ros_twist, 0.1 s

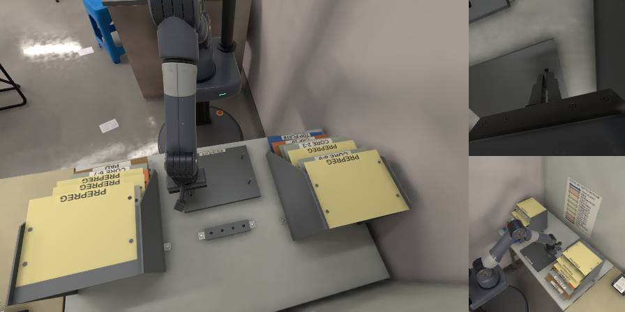R 562 -101 63, 0 0 -100, 0 -100 0, 7. Base. Camera 812 -68 798, -42 17 -89, 22 97 8

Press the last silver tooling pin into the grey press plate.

twist: {linear: {x: 0.000, y: 0.000, z: 0.000}, angular: {x: 0.00, y: 0.00, z: 0.00}}
gripper: {position: 0.000}
cmd_vel: {linear: {x: 0.000, y: 0.000}, angular: {z: 0.00}}
